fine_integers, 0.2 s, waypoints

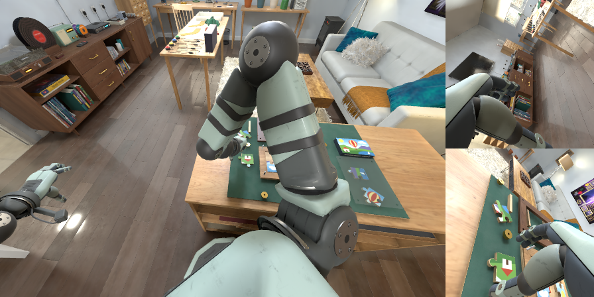R 397 -300 92, 3 -14 -99, 36 -92 14, 69, tips 13 -2 105, 20 80 106, 6 80 105, -8 34 55. L 558 263 160, 43 4 -90, -84 38 -39, 81, tips 13 10 103, 18 -89 104, 3 -89 105, -11 -90 102. Base. Head -34 52. Camera 116 -41 600, 51 -34 -79, -56 -83 0
39653,-30042,9182,29512,5492,65,6929,1280,-182,10471,1982,8001,10572,577,8015,10512,-826,3358,5533,55837,26312,16040,-15315,22583,-2998,8060,1261,1030,10331,1775,-8900,10427,333,-8950,10526,-1055,-9013,10209,0,0,0,-5885,9111

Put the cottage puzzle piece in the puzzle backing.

38684,-31412,8917,30330,1522,-164,6899,1286,-129,10474,1978,7951,10568,575,7983,10512,-828,3368,5480,55853,26249,16075,-15299,22572,-2995,8060,1261,1027,10332,1775,-8900,10427,333,-8949,10526,-1055,-9013,10209,8,7,-1,-5881,9110
